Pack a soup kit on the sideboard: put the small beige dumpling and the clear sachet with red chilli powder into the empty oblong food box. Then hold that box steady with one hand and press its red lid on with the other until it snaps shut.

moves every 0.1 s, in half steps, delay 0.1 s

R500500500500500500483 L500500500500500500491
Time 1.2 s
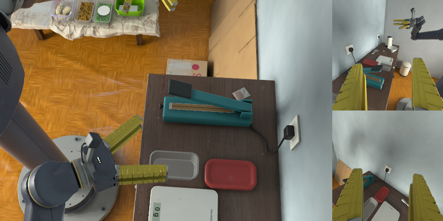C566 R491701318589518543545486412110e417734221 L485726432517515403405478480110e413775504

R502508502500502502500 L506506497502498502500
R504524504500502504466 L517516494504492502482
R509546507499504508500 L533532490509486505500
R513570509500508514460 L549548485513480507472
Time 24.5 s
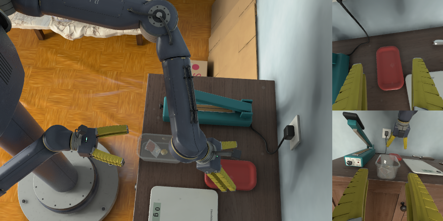C566 R462808354600504493493500400092e335808305 L548794332561579496494500400109e491715412

L500500500
hold
L500502500
R510504499 L502512500500500502500
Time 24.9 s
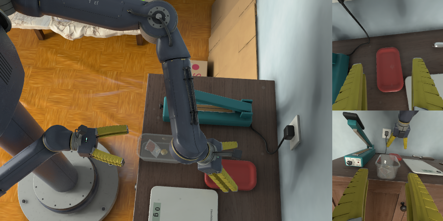C566 R462808354600504493493500400092e335808305 L548794332562579496494500400109e491715412

R522506500 L506524499500500504500e497504488
R540508498 L514538498501500506500e496508480
R552512496 L518550498501500508500e492524479
R556514496500502500500 L518558500501500508500
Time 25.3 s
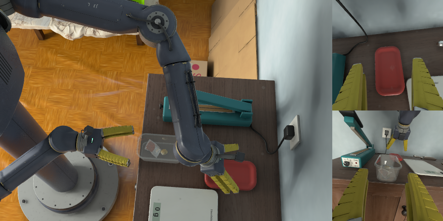C566 R468809354600503493493500400092e339809305 L550800332559581497494500400109e491717409

R552514496 L516556498
R544512497 L510546499498502502500
R538510496 L508536501
R528506497 L504524502500500500500
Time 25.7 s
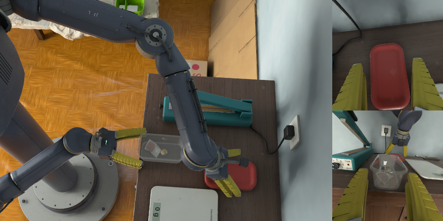C566 R479812353600503492492500400092e349811307 L554811332556583496493500400109e488725405

R518504498 L502516498
R510502499 L500508498
hold
hold
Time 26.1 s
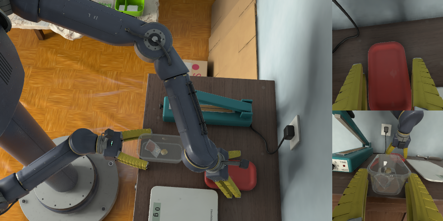C566 R482813353600503492492500400092e353811308 L554814331556583496493500400109e487729404

R498500500500500500480 L500500502500500500482
hold
L500500500
hold
hold
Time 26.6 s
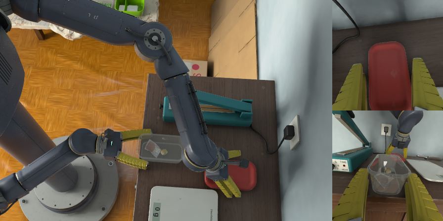C566 R482813353600503492492500400082e353811308 L554814332556583496493500400109e487728404

hold
hold
hold
L500498500
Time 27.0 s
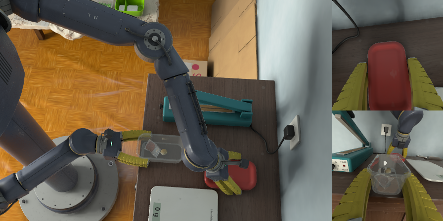C566 R482813353600503492492500400076e353811308 L554814332556583496493500400094e487729404

L500490500
L500480500
L498460500
L494440503
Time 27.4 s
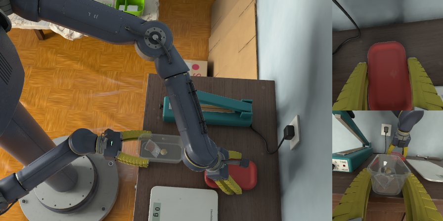C566 R482813353600503492492500400076e353811308 L554812332556583496493500400093e488727405

L481432508
L461436514
L438448521
L421462529
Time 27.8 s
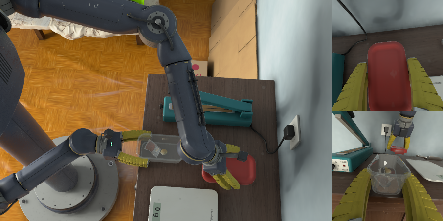C566 R482813353600503492492500400076e353811307 L549799333556583496493500400093e491716411

L411474532e509456541
L409478532e506458536
L405488535e503470530
L405498535502500502500e503482524
